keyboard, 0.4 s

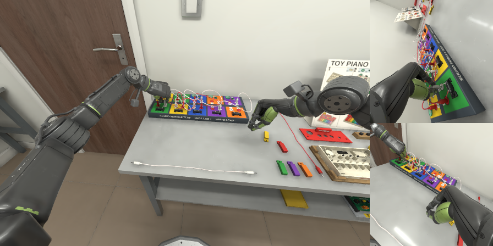R 232 329 349, -36 93 -5, -13 0 99, 0, tips 14 38 124, 19 49 125, 7 44 68, -10 41 61, -21 40 55. L -102 396 609, 3 85 53, -100 3 1, 0, tips 12 -34 125, 16 -54 126, 7 -45 63, -10 -43 56, -22 -42 51. Base. Head 6 42. Camera 464, 0 67 74, 100 0 0

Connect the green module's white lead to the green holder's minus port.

L> f2 q2 thumb 1 -9 -4 index 2 11 -6
